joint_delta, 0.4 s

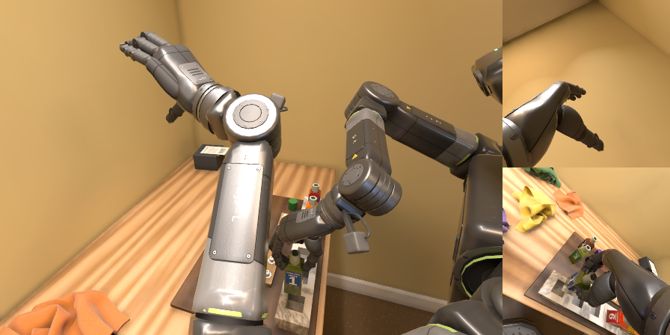R joints 124 -12 -91 101 75 -82 96, 355 204 149, 0 -1 -100, 93 36 0, 30, tips 15 24 124, 24 69 125, 6 69 125, -10 42 56, -22 41 51. L joints 103 58 -55 113 20 -56 60, 604 276 488, 94 0 -34, -34 0 -94, 96, tips 15 12 123, 21 -106 124, 4 -106 125, -13 -107 122, -28 -104 102. Torso joints 173. Camera 199 528 574, 55 -68 -49, -78 -62 -2

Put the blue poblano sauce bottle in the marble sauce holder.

R494468486502487500539485t502525492i498487497m500489495r500500500l501499501 L503499500500502499498500 T499
